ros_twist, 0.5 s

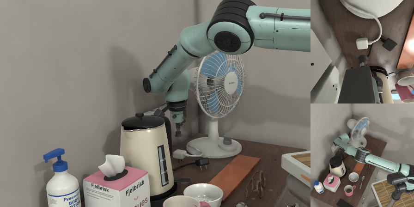R 860 312 100, 7 -3 -100, -64 -77 -2, 40. Camera -176 575 454, 96 -17 -22, -19 -98 -5

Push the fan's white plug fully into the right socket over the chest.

twist: {linear: {x: 0.007, y: -0.004, z: -0.028}, angular: {x: -0.03, y: 0.00, z: -0.13}}
gripper: {position: 0.040}
